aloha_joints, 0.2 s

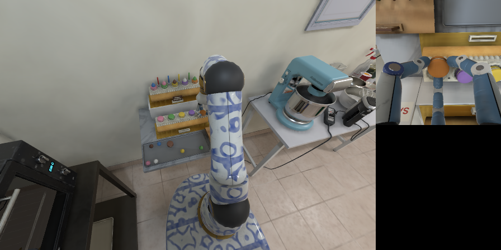R joints 4 35 -10 89 7 57 -76, 557 -99 122, -1 0 -100, 50 86 0, 33, tips 0 -24 147, 21 12 147, -22 12 146. Torso joints 524. Base. Head -14 51. Camera 14 132 723, 61 -16 -78, -25 -97 0
[0.078, 0.603, -0.169, 1.561, 0.116, 0.998, -1.326, 0.23, 0.000, -0.024, 0.147, 0.021, 0.012, 0.147, -0.022, 0.012, 0.146, 0.524, 0.000, 0.000, 0.000, -0.251, 0.892]

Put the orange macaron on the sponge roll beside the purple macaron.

[0.080, 0.611, -0.173, 1.550, 0.109, 0.994, -1.329, 0.13, 0.000, -0.021, 0.145, 0.016, 0.009, 0.145, -0.017, 0.010, 0.144, 0.524, 0.000, 0.000, 0.000, -0.248, 0.891]
